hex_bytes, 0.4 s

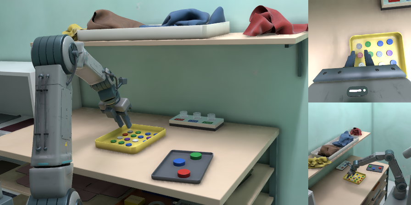R -138 403 1321, 26 87 42, 85 0 -52, 27. Base. Camera 451, -2 24 97, 100 6 0

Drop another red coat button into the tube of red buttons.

7727FF915800800800C00800800800
